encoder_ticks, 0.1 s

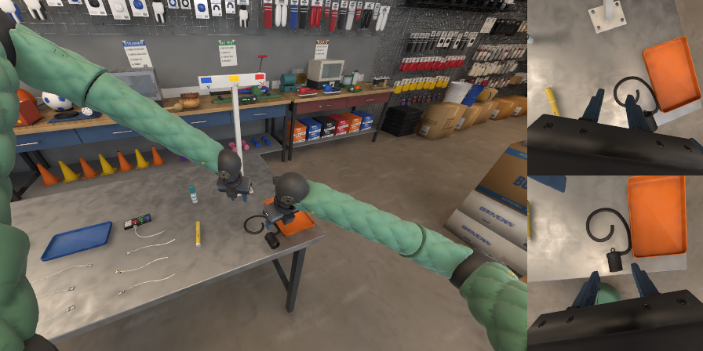R joints 60 24 -70 123 -126 97 44, 607 86 137, 25 20 -95, 68 -74 2, 56. L joints -51 139 31 126 -108 45 88, 682 247 151, 33 0 -94, 5 -100 2, 38. Torso joints 699. Camera 150 23 656, 80 19 -57, 23 -97 0
2726,2323,1253,3450,618,3156,2549,56,1472,3628,2399,3486,823,2558,3050,38,699

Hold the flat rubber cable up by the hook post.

2710,2316,1241,3427,612,3150,2557,56,1403,3634,2434,3457,816,2588,3086,38,700
